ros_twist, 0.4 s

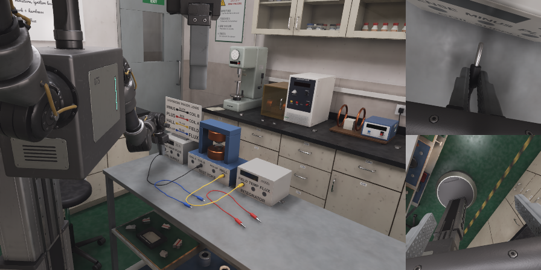R 378 -326 657, 0 0 -100, 0 -100 0, 110. L 162 791 66, 12 13 -98, 75 -67 1, 12. Base. Camera 387 -745 709, 0 95 -32, 100 1 4

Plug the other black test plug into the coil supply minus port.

right_twist: {linear: {x: 0.000, y: 0.000, z: 0.000}, angular: {x: 0.00, y: 0.00, z: 0.00}}
right_gripper: {position: 0.110}
left_twist: {linear: {x: 0.020, y: 0.023, z: -0.018}, angular: {x: 0.00, y: 0.00, z: -0.01}}
left_gripper: {position: 0.000}
cmd_vel: {linear: {x: 0.000, y: 0.000}, angular: {z: 0.000}}
